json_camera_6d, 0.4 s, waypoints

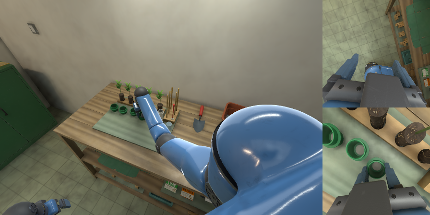R -132 44 947, -10 54 83, 92 -27 29, 45. L -443 439 577, -16 57 81, 78 -42 46, 94. Base. Camera 737, 0 -73 -68
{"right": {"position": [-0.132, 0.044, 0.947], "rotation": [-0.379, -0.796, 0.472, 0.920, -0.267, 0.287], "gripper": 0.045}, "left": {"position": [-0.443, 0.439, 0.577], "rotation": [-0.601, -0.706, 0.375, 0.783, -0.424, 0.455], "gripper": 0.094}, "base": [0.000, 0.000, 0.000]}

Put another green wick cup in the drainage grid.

{"right": {"position": [-0.098, 0.058, 0.900], "rotation": [-0.379, -0.797, 0.471, 0.920, -0.267, 0.288], "gripper": 0.036}, "left": {"position": [-0.443, 0.439, 0.577], "rotation": [-0.607, -0.699, 0.379, 0.780, -0.431, 0.454], "gripper": 0.094}, "base": [0.000, 0.000, 0.001]}
